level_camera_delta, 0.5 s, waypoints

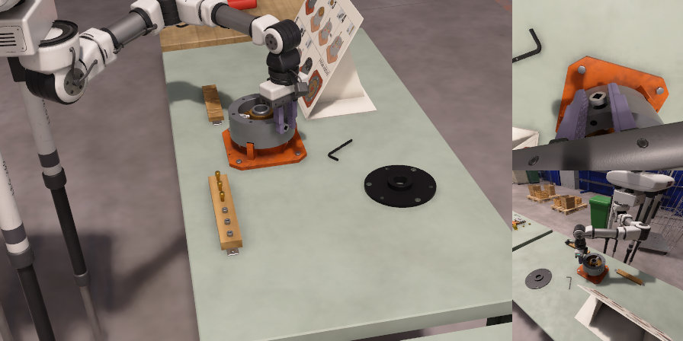R 15 881 1528, -1 100 0, -78 -1 -62, 26. Base. Camera 976, -3 55 84, 100 6 0

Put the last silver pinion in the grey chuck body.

R502501481500500500500
